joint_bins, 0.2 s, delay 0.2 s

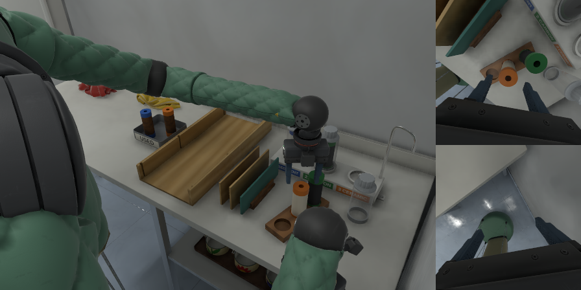R joints -10 27 -8 133 28 -115 27, 455 -295 131, 0 0 -100, 0 -100 0, 110. L joints 56 23 -77 99 -121 93 124, 698 -42 157, 0 0 -100, 79 -61 0, 66. Torso joints 944. Base. Camera 113 -533 804, 44 69 -58, 82 -57 -6

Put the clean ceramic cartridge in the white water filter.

128 128 128 128 128 128 128 255 125 127 126 124 124 123 126 152 128 128 128 128
